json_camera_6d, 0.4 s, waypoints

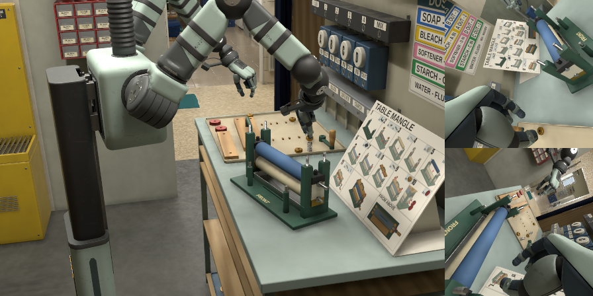R 227 -42 1407, 24 87 44, -19 -40 90, 13, tips 13 22 104, 13 57 105, 5 37 62, -8 34 55. L 83 -182 1772, 18 85 49, -81 -15 56, 13, tips 12 -22 105, 13 -57 105, 6 -37 62, -8 -34 55. Base. Camera 1605, -3 -93 -38
{"right": {"position": [0.227, -0.042, 1.407], "rotation": [-0.951, 0.303, -0.071, -0.194, -0.400, 0.896], "gripper": 0.013, "thumb": [0.013, 0.022, 0.104], "index": [0.013, 0.057, 0.105], "middle": [0.005, 0.037, 0.062], "ring": [-0.008, 0.034, 0.055]}, "left": {"position": [0.083, -0.182, 1.772], "rotation": [-0.556, 0.502, -0.663, -0.811, -0.154, 0.564], "gripper": 0.013, "thumb": [0.012, -0.022, 0.105], "index": [0.013, -0.057, 0.105], "middle": [0.006, -0.037, 0.062], "ring": [-0.008, -0.034, 0.055]}, "base": [0.000, 0.000, 0.000]}

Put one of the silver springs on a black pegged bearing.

{"right": {"position": [0.228, -0.041, 1.407], "rotation": [-0.950, 0.304, -0.069, -0.193, -0.401, 0.896], "gripper": 0.013, "thumb": [0.013, 0.021, 0.104], "index": [0.013, 0.057, 0.105], "middle": [0.005, 0.037, 0.061], "ring": [-0.008, 0.034, 0.055]}, "left": {"position": [0.081, -0.191, 1.785], "rotation": [-0.522, 0.506, -0.686, -0.836, -0.148, 0.528], "gripper": 0.012, "thumb": [0.012, -0.022, 0.105], "index": [0.013, -0.056, 0.105], "middle": [0.005, -0.036, 0.062], "ring": [-0.008, -0.034, 0.055]}, "base": [0.000, 0.000, 0.000]}
